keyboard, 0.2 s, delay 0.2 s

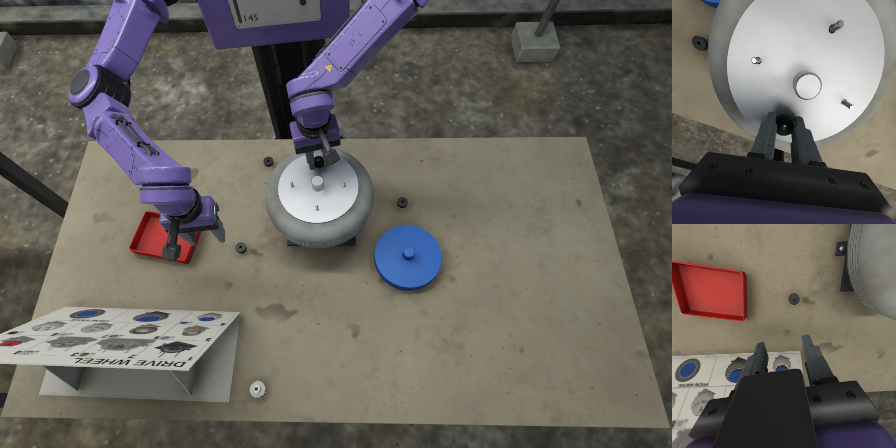R -295 783 338, 0 100 0, 99 0 10, 50. L -66 791 524, 0 100 0, -97 0 -23, 24. Base. Camera 957, -3 91 42, 100 3 0

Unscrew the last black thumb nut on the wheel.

R> r2 e1 L> q24 x24
